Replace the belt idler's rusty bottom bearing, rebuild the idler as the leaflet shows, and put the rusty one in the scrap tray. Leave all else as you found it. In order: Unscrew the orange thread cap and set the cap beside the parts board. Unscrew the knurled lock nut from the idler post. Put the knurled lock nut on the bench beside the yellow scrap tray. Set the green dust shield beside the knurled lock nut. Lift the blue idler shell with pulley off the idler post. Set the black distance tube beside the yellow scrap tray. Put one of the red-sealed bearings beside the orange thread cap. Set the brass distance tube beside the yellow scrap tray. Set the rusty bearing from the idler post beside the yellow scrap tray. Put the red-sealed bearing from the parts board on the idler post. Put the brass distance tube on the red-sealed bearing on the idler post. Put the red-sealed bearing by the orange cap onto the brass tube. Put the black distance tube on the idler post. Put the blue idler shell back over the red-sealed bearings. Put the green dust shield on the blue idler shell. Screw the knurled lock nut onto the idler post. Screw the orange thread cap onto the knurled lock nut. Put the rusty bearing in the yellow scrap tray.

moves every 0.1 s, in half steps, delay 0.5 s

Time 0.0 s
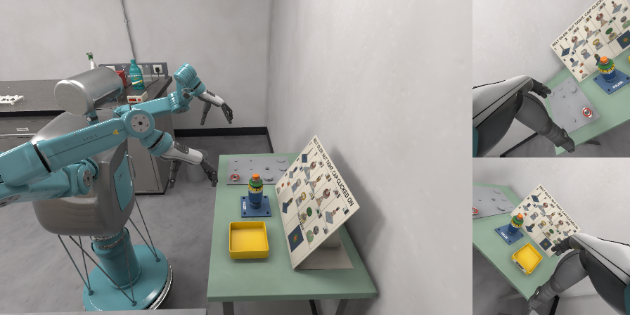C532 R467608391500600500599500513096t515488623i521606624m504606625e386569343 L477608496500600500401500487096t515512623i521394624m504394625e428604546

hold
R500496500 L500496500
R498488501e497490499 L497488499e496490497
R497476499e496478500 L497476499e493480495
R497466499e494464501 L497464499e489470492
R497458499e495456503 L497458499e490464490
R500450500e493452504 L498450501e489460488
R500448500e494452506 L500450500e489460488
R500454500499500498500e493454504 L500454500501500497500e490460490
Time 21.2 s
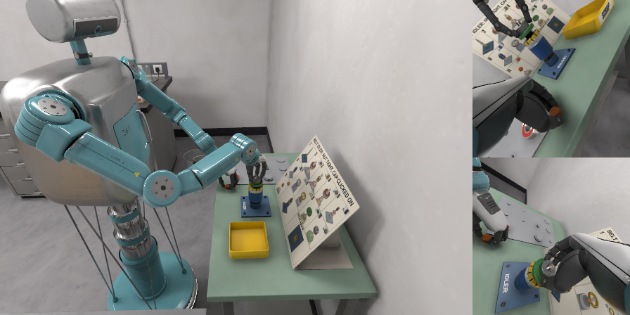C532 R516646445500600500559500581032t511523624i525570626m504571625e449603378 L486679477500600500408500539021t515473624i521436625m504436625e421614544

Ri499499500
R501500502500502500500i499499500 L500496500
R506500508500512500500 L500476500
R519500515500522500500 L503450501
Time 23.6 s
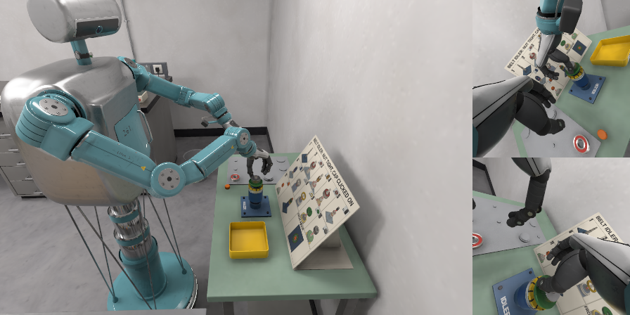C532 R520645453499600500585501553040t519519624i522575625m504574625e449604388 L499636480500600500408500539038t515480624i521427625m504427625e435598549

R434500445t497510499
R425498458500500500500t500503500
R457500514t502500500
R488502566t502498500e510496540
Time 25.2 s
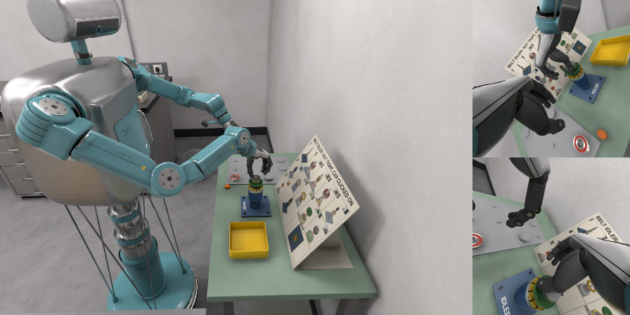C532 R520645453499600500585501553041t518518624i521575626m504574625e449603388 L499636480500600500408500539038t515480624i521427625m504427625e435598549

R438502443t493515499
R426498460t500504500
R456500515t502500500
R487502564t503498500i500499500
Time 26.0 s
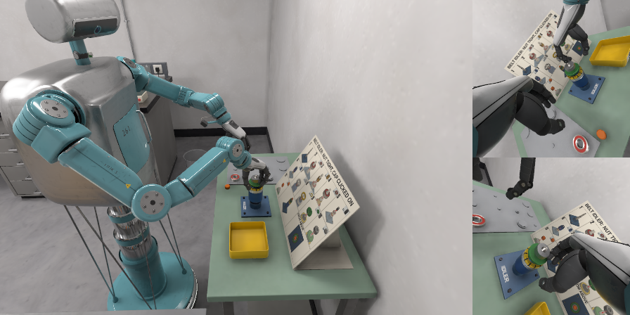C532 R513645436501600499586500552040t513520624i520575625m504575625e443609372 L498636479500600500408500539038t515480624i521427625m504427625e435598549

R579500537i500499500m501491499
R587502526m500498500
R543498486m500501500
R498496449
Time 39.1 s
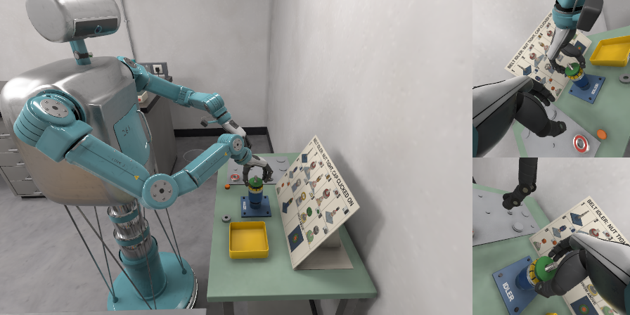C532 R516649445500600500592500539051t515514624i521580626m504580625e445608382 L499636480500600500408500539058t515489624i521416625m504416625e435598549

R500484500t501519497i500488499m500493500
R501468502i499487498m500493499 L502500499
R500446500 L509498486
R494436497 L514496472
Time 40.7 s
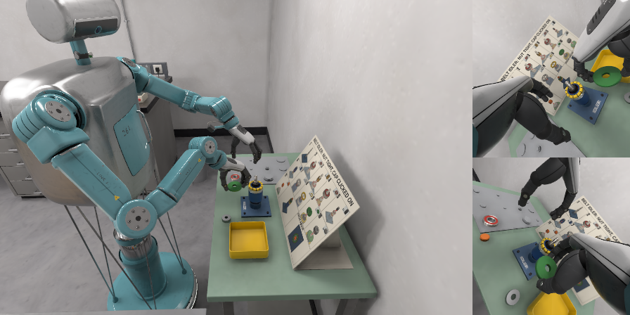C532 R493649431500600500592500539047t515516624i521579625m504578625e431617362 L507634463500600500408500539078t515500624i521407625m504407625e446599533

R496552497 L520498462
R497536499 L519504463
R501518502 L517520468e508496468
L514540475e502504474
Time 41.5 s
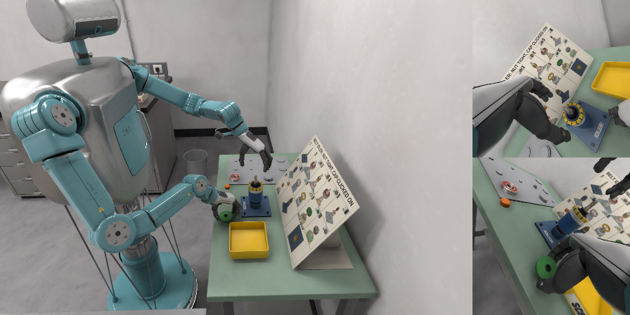C532 R486677428500600500592500540047t515516624i521579625m504578625e419623361 L515635447500600500408500539078t515500624i521407625m504407625e452597516

L497560499
L500540500
L500520500
hold
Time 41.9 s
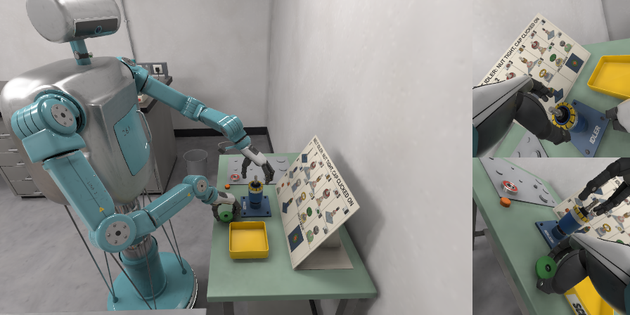C532 R486677428500600500592500540047t515516624i521579625m504578625e419623361 L516650445500600500408500539078t515500624i521407625m504407625e450602513

L500500500
hold
Rt501514498i500491499m500495499 Lt500496500i500503500m500503500
R500502500t500505500i500497500m500498500 Lt500490500i500509500m500508500
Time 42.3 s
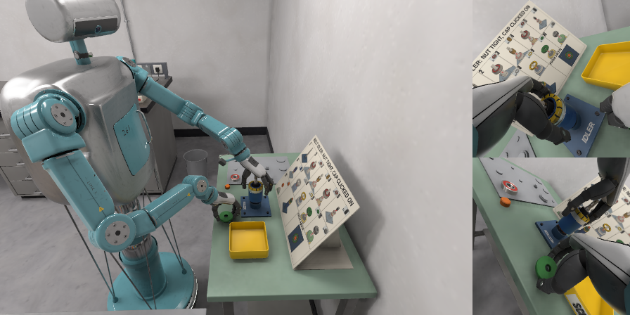C532 R486677428500600500592500540047t515516624i521579625m504578625e419623361 L516660445500600500408500539078t515500624i521407625m504407625e448605511

Rt500499500i500501500m500501500 Lt500487500i500512500m500512500
Rt500499500i500501500m500502500 Lt500487500i500512500m500512500
R500500500t500499500i500502500m500502500 Lt500499500i500501500m500501500
R500496500t500498500i500502500m500503500 Lt500495500i500503500m500500499
R500490500t500494500i500506500m500505500 Lt501488499i500507499m500502499
R502478499t501492500i500507500m500507500e509494491 Lt501482498i500512499m500505499
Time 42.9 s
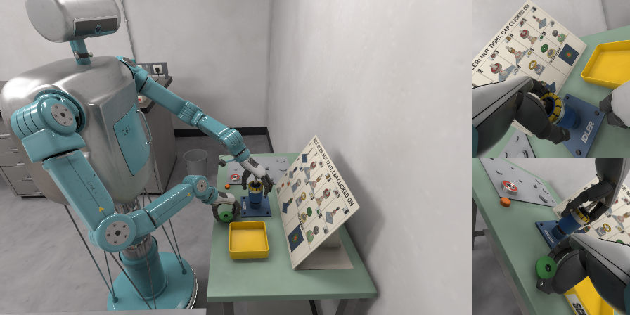C532 R486677428500600500592500540049t514515624i521579625m504578625e419623361 L516660445500600500408500539066t515494624i521413625m504412625e448605511

R503466501i500504500m500505500e512492489 L500498500
R503458501 L502484499t501481497i500514498m500507499
R504454503t500499500 L502464499
R504454503 L500442500
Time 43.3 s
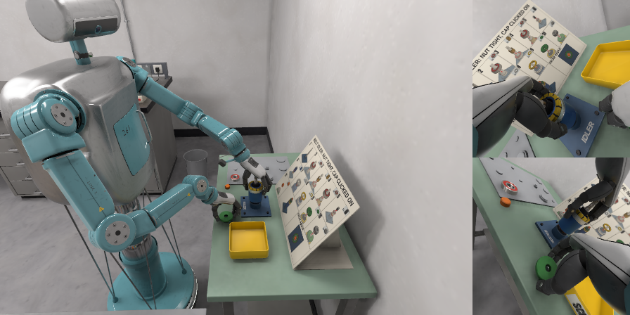C532 R486677428500600500592500539054t514513624i521582625m504581625e419623361 L516660445500600500408500539055t515488624i521418625m504418625e448605511

R506456503 L500426500i499513499
R507458505 L500418500
R508456507 L500418500
R510456506 L500420500e520466507
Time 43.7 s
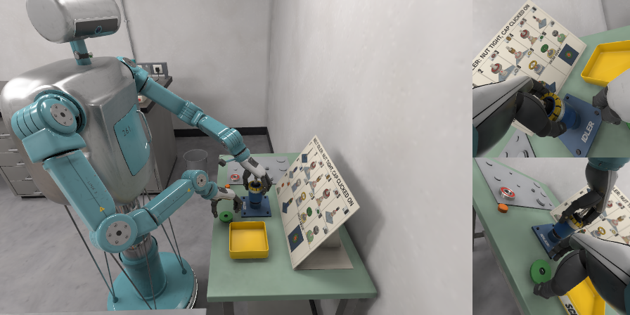C532 R487670428500600500592500539066t515506625i521587626m504587625e422621359 L516658445500600500408500539051t515486624i522419625m504420625e448604512

R512458505 L499424503e520466507
R514458509 L494436514e513474516
R515458510 L489456531
R517458511 L480488556
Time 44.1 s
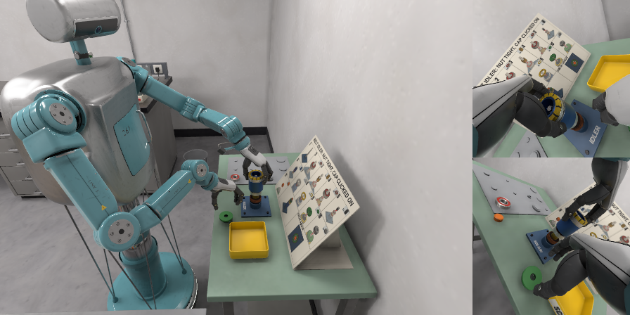C532 R488660429500600500592500539066t515506624i521587626m504587625e425619359 L516642445500600500408500539051t515486624i521419625m503420625e451599514

R517460511 L473522576
R517462511 L472554579
R520462512 L474578571
R523466513 L477594555
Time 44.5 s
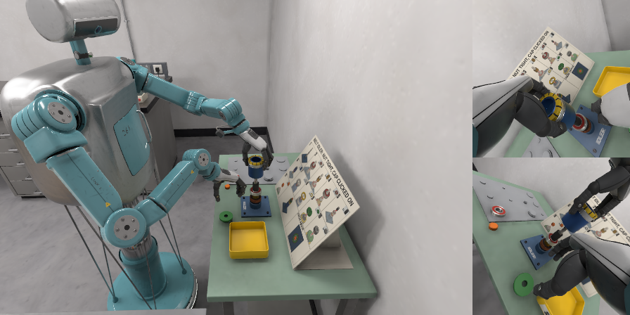C532 R491650430500600500592500540066t515506624i521587626m504587625e430617361 L515627448500600500408500539051t515486624i521419626m503420625e454594518

R527468517 L482602543
R530472518 L487604532e466528516
R533474519 L492602523e472526503
R535480518 L495590512e480526493
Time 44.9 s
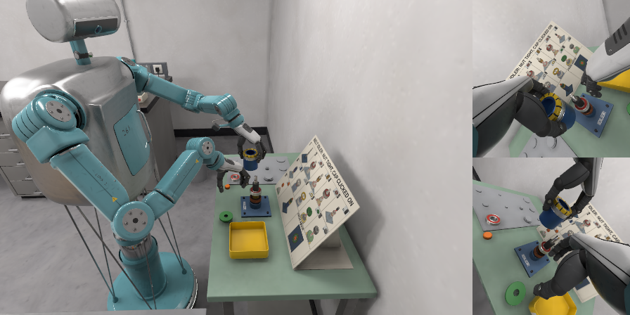C532 R494643433500600500592500540066t515506624i521587626m504587625e435614364 L510634462500600500408500539051t515486624i521419626m503420625e445600532

R535484520 L498574505e486522487
R536490521 L498554501e491516487
R537494523 L500536500e494510489
R537500523 L500516500
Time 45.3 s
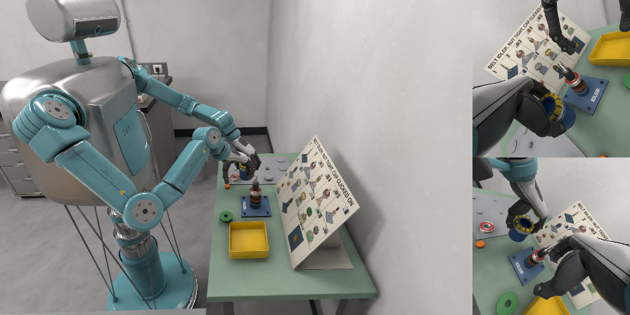C532 R501636436500600500592500540066t515506624i521587626m504587625e441611370 L507656471500600500408500539051t515486624i521419626m503420625e437606536

R536508521 L500504500
R530530518
R521550514
R510568506
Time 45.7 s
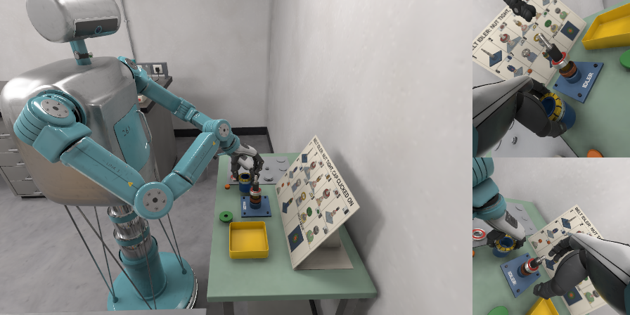C532 R508633440500600500592501540066t515506624i521587626m504587625e446607376 L507671472500600500408500539051t515486624i521419626m503420625e435610534

R504574503
R500566500
R500544500
R499522498
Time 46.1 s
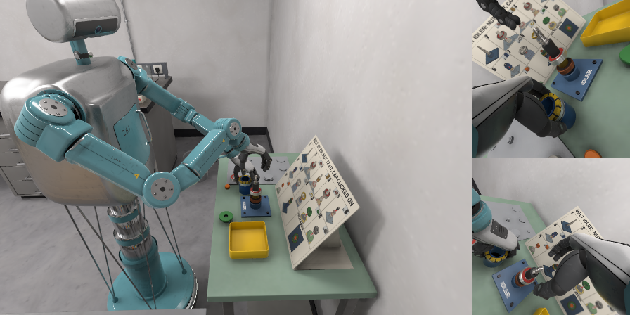C532 R515637444499600499592501540066t515506625i521587626m504587625e447606381 L507672472500600500408500539051t515486624i521419626m503420625e435610534

R500506500
hold
R500500500
Rt500503500i500498500m500497500 L500500500t501486498i499510499m501504500
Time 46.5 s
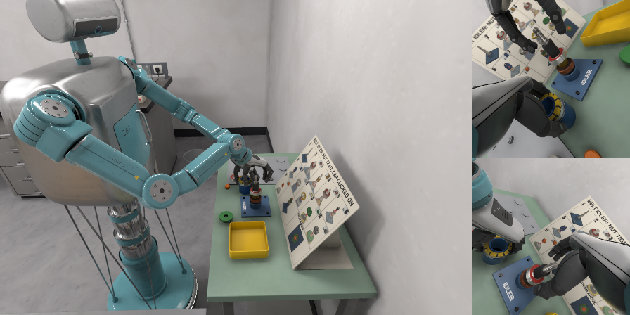C532 R516651445500600500592501540066t515506625i521587626m504587625e444609383 L507672472500600500408500539051t515486624i521419626m503420625e435610534

Rt500508500i500492500m500492500 L500502500t500495500i500503500m500501500
Rt500512500i500488500m500488500 Lt500501500i500499500m500499500
Rt500511500i500488500m500488500 Lt500501500m500499500
Rt500510500i500488500m500488500 L500500500t500501500i500498500m500498500
Rt500510500i500487500m500488500 L500496500t500502500i500498500m500497500
Rt500510500i500487500m500488500 L500490500t500506500i500494500m500494500
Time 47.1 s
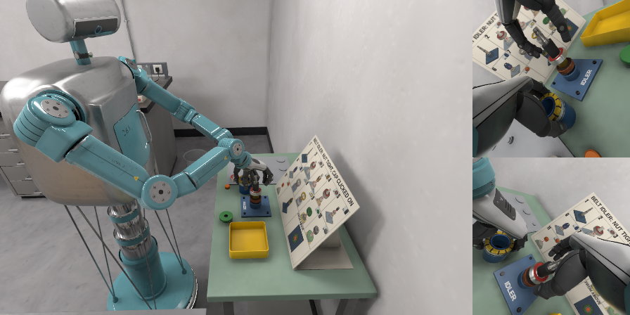C532 R516653445500600500592500540064t515507625i521586626m504586625e444610383 L507672472500600500408500539052t515486624i521419626m504419625e435610534

Rt500511500i500494500m500493500 L500476500t500508500i500493500m500493500
R500498500t500510500m500495500 L500460500i500495500
R500486500t500500499i500496499m501500500e508492494 L500450500m501497500
R500468500t501506498i499491498m500497499 L501446497
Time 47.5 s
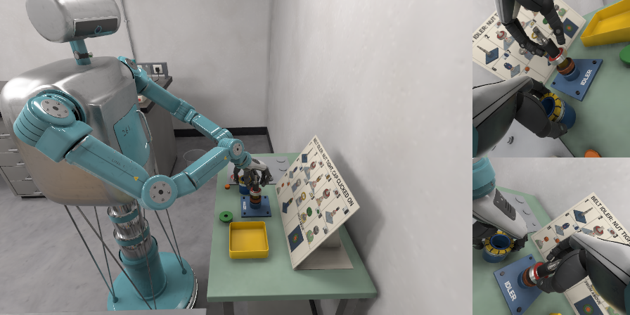C532 R516653445500600500592500540036t515520625i521571626m504571625e444610383 L507672472500600500408500539056t515488624i521417626m503418625e435610534

R500446500t501512496i499487496m500495498 L502444495
R500432500t502518494i499486495m500494497 L502444492
R499424498i499486495 L504444491
R500428496t502519494i499485495m501494498 L505446488
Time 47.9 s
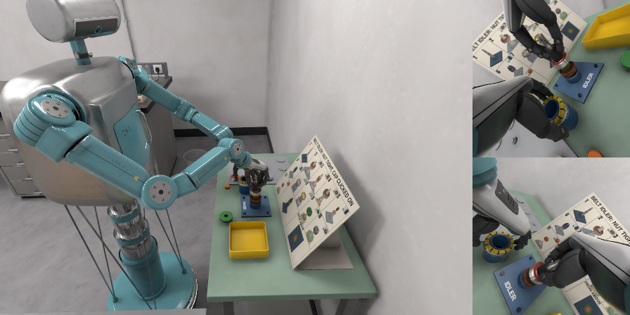C532 R516652445500600500592500539019t515529625i521565626m504562626e445609382 L507666472500600500408500539070t515496624i521410626m503411625e436608536

R501444486 L507448483
R502468470 L507448478
R501502447m500495498 L509450475
R500536432 L511454469
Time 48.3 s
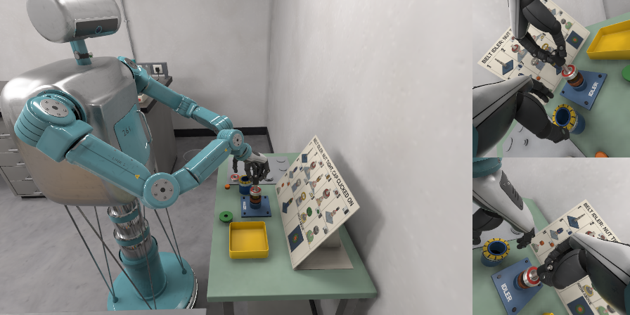C532 R516640445500600500592500539017t515529624i521562626m504560625e448606381 L507654471500600500408500539071t515496624i521410626m504410625e439605537

R503566433 L512460464e529480473
R502586444 L515466460
R502596461 L517474455
R499600473 L519482451
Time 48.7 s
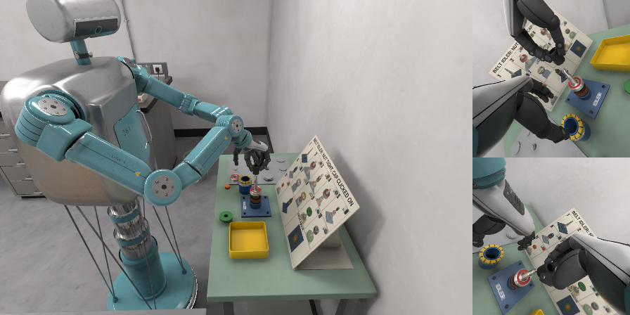C532 R516631440500600500592500539017t515529624i521562626m504560625e449604376 L508643467500600500408500539071t515496624i521410626m504410625e443601534

R498600483 L520490448
R500596491 L518500449
R501584497 L516518457
R500570500 L513540468
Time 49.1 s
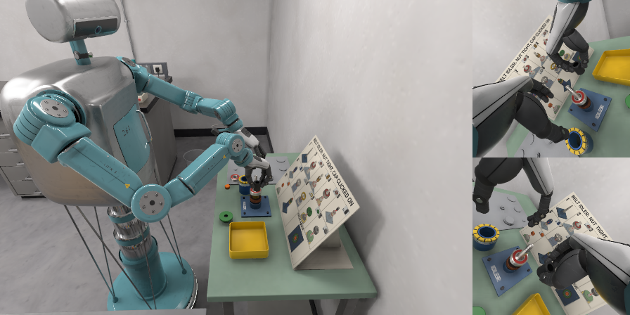C532 R517646427500600500592500539017t515529624i521562626m504560625e442610368 L511635459500600500408500539071t515496624i521410626m504410625e449598527

R498552501 L507564483
R498532501 L502580492
R500516500 L500584500
L498578501
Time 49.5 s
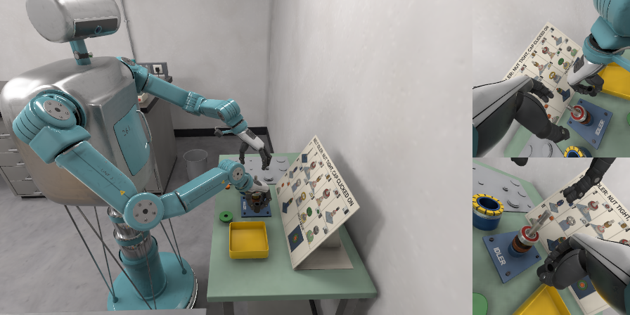C532 R517666424500600500592501540017t515529624i521562626m504560625e437614370 L515634448500600500408500539071t515496624i521410626m504410625e452597517

L500558500
L500538500
L500520500
L500508500
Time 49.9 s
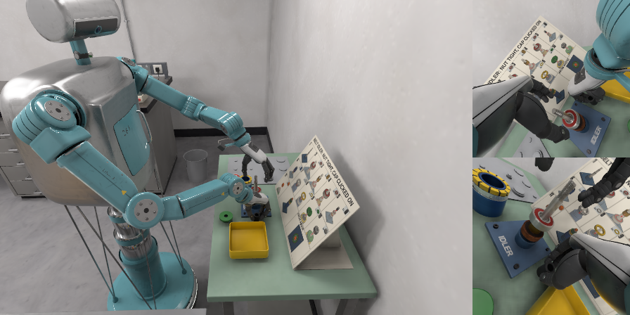C532 R516676424500600500592500540017t515529624i521562626m504560625e437616373 L516648445499600500408499539071t515496624i521410626m504410625e449602512

L500502500
hold
hold
hold
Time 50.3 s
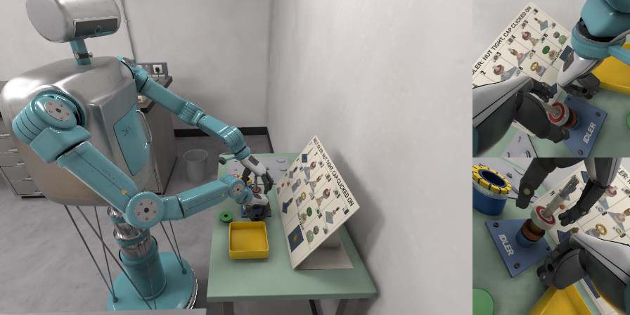C532 R517676424500600500592500540017t515529624i521562626m504560625e437616373 L516659445500600500408500539071t515496624i521410626m504410625e447605511

hold
R500502500t501510498i500493498m500497499 Lt500495500i500504500m500506500
Rt500501500i500499500m500499500 Lt500489500i500510500m500511500
Rt500499500i500501500m500501500 Lt500488500i500511500m500512500
R500498500t500499500i500502500m500502500 Lt500489500i500511500m500512500
R500496500t500499500i500502500m500503500 Lt500490500i500512500m500511500
R500494500t500498500i500503500m500503500 Lt500492500i500506500m500505500
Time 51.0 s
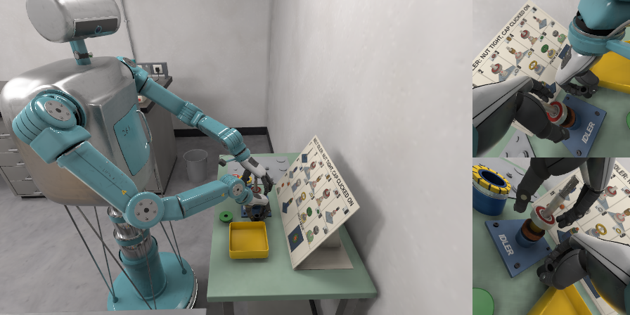C532 R517676424500600500592500539018t515528624i522562626m504560625e436616373 L516659445500600500408500539066t515494624i521412626m504413625e447605511

Rt500492500i499510500m500510500 Lt500500499i500502500m500500499
R500498500t500488500i500513499m500514500 Lt501492499i499505499m500502499
Rt500492500 L500486500t501485497i499510497m500505498e506492506
R500496500 L500468500t502482497i499512497m500506499e510486510
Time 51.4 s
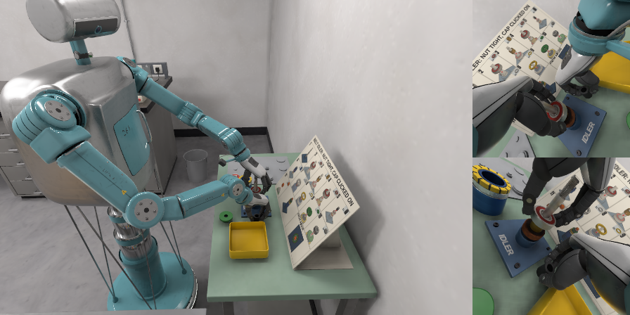C532 R517676424500600500592500540022t515526625i522564626m504562625e437615373 L516659445500600500408500539043t515483625i521424626m504426625e447605511

R500482500i500501500e505494488 L500446500t501481496i500514497m500508498e514482513
R500466500e507490483 L500432500e514478513
R500456500 L500422500
R500454500 L498424501
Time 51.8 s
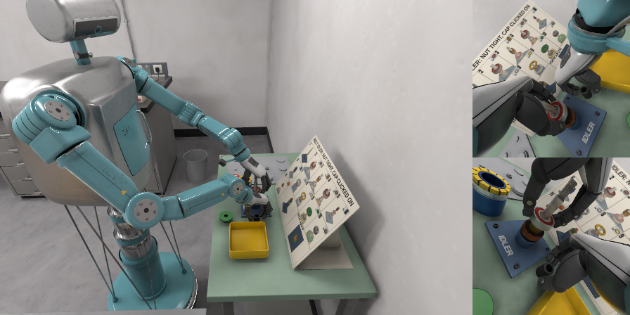C532 R517675424500600500592500539045t515516625i521577625m504576625e437615372 L516657445500600500408500539041t515482624i521426625m504426625e448605511

R500454500 L491432505
R500454500 L483444511
R501454502 L460468524
R499454503 L440494537
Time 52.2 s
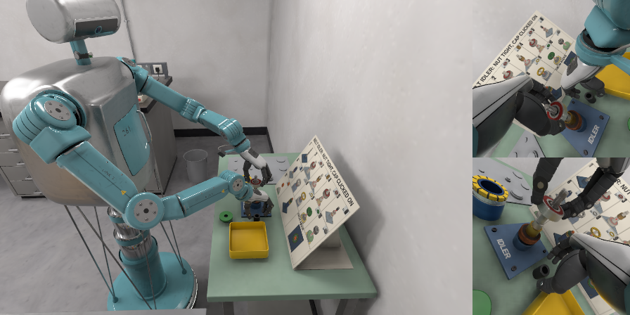C532 R517669424500600500592500539046t515516625i521577625m504577625e438614370 L516645445500600500408500539040t515482624i522426625m504427625e450600514

R500454504 L425524547
R500456504 L422544549e452530567
R501456506 L428566543e447532558
R500454509 L439580535e447532544
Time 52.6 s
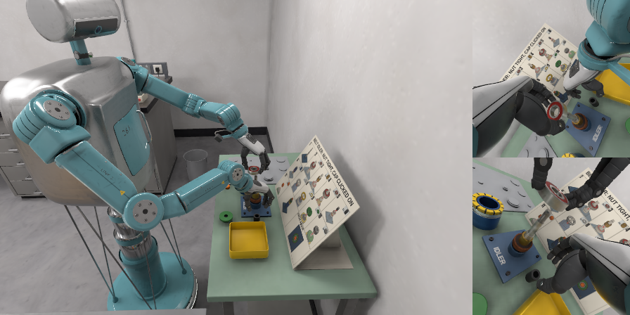C532 R517660424500600500592500539046t515516625i521577625m504577625e439612368 L512634447500600500408500539040t515482624i522426625m504427625e451598519

R499454512505500502500 L452592528e446532531
R499456512512500505500 L460596524e451530522
R500458513518500508500 L471598518e458530511
R502462517524500512500 L480596513e466528500
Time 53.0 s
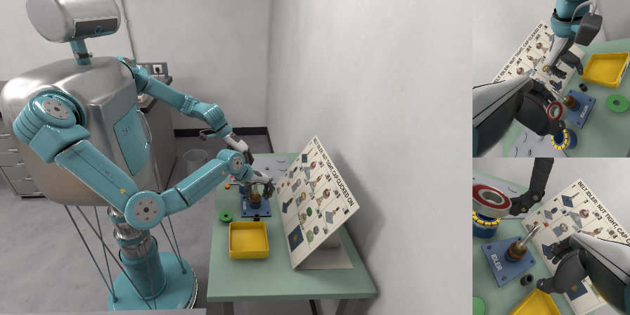C532 R517650425500600500592500539046t515516625i521577625m504577625e441610367 L497642457501600500408501539040t515482624i522426625m504427625e441605532

R503466523527500513500 L489582506500498500500e476522493
R502470529524500510500 L495568503
R499478537514500506500 L498550501
R499484541506500503500 L500532500
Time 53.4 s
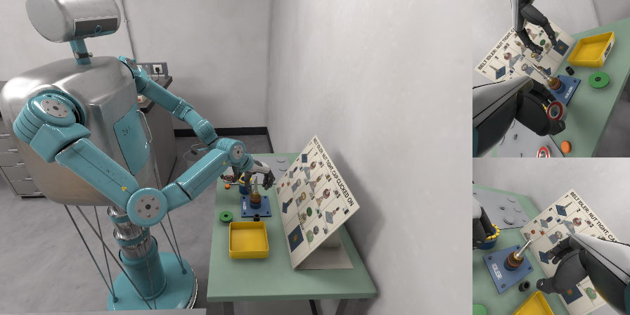C532 R516640428497600507592500539046t515516625i521577625m504577625e443608367 L488662463500600500408500539040t515482624i522426625m504427625e431611537

R500494543503500501500 L500516500
R499504544
R498532535 L500500500
R501560522
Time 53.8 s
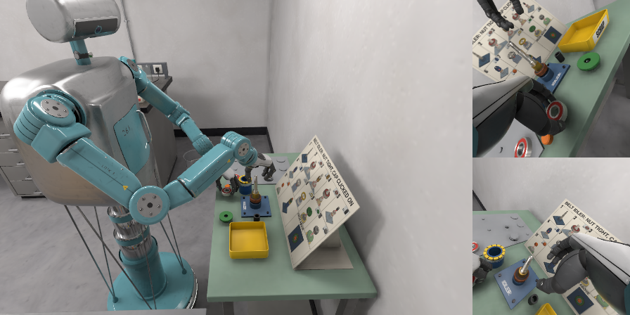C532 R516634435490597523592500540046t515516625i521577625m504577625e445607369 L486677464500600500407500538040t515482624i522426625m504427625e427615535

R498582510
R499590503
R500590500
R500584500
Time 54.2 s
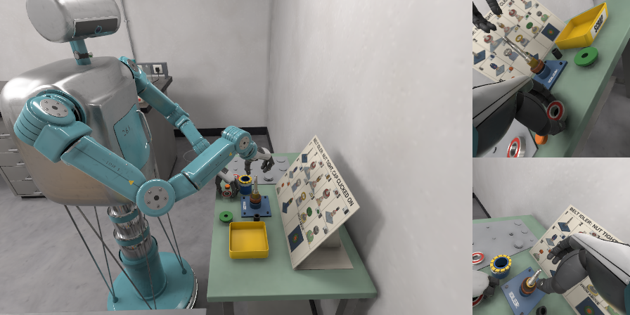C532 R516636444490596524592500540046t515516625i521577625m504577625e446607376 L486679464500600500407500538040t515482624i522426625m504427625e426616534

R499566498
R499544498
R500522500
hold
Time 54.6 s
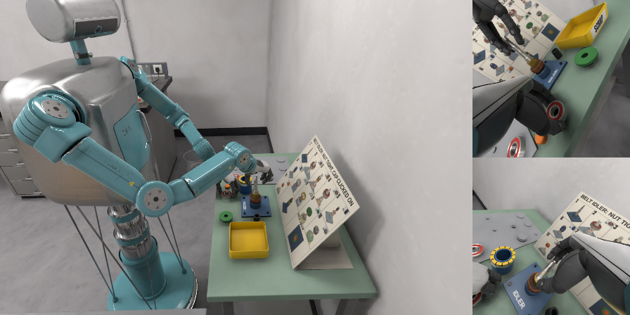C532 R516654445489596524592500540046t515516625i521577625m504577625e442611379 L486679464500600500407500538040t515482624i522426625m504427625e426616534

hold
hold
Rt500507500i500495500m500495500 L500502500t501490499i499507499m500503500
Rt500512500i500489500m500489500 Lt501500500i500501500m500501500
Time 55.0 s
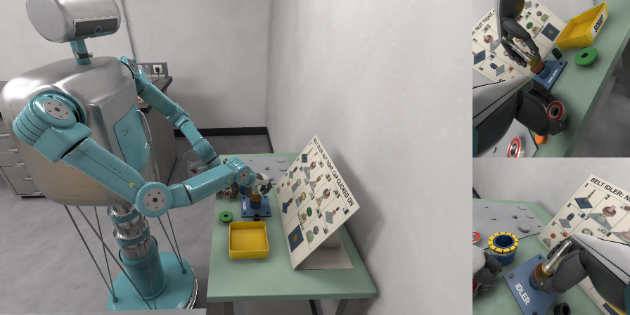C532 R516664445490596525592500540046t515516625i521577625m504577625e441613381 L486679464500600500407500538040t515482624i522426625m504427625e426616534

Rt500513500i500488500m500488500 Lt500501500i500499500m500499500
Rt500512500i500488500m500488500 L500500500t500501500i500498500m500498500
Rt501503499i500498499m500499499 L500496500t500501500i500498500m500497500
Rt501508497i499496498m500500499 L500490500t500502500i500497500m500497500
Rt502515495i499492497m500498498 L500470500t500508500i500492500m500491500
R500498500t502517495i499490497m500496499 L500446500t500508500i499490500m500490500
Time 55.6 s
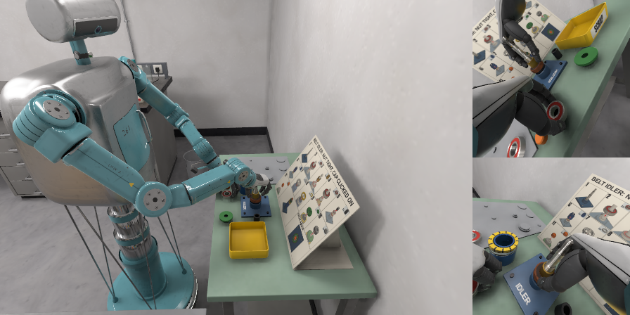C532 R516664445490596524592500540031t515524625i521570625m504570625e441613381 L486679464500600500407500538042t515483625i522426626m504427625e426616534

R500482500i500489497m501495499 L501420502
R500464500t501516495 L502408504
R502442499t501516495i499488497 L505422518498500501500i500499500e518468529
R501428502m500495498 L510450536495500503500
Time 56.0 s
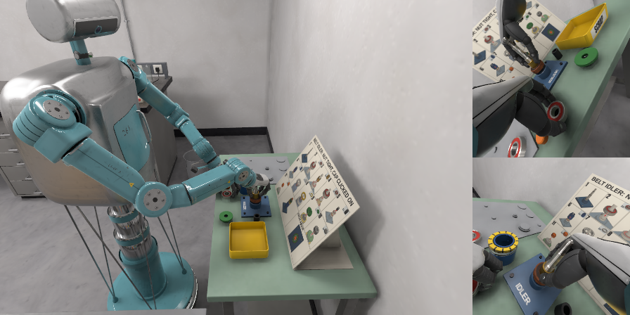C532 R516664445490596524592500540022t515529624i521565625m504565625e441613381 L486678464500600500407500538047t515485624i522423626m504423625e427615535

R501420502 L520476567489500506500
R500420500 L528492590483502507500
R501420497e522474486 L529504600481502508500
R502426492 L528514594481500508500
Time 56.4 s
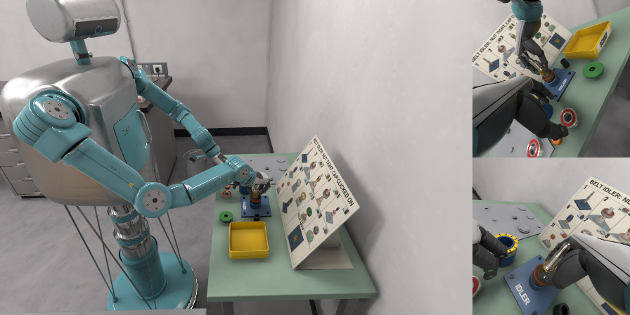C532 R516659445490596524592500539020t515530624i522565625m504564625e441612379 L487661464500600499407501538063t515492625i521414626m504414625e430610540

R502446470 L523534572487498505500
R505468445 L515556549
R509486416 L506562524498500501500
R510500397 L501552506
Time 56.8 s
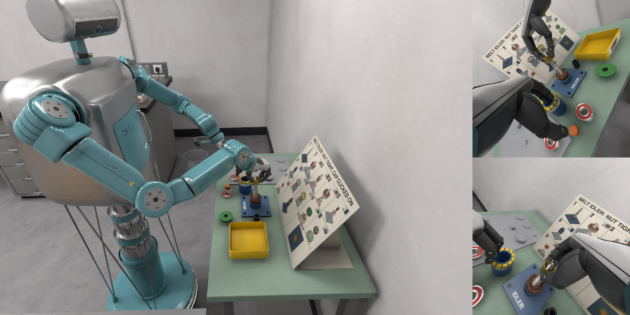C532 R516642445490596524592500539020t515530624i521565625m504564625e445608377 L491656479496600491408500539064t515493624i521414626m504414625e426602553

R509508386 L500532500
R511510385 L500512500
R511514385 L500502500
R510522388
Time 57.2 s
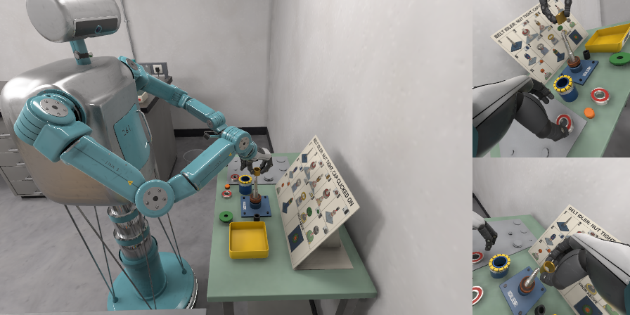C532 R517632434490596524592500539020t515530624i521565625m504564625e445606369 L495666493493598483408500538064t515493624i521414626m504414625e423601556

R511534390
R510540392
R510548395
R509556402
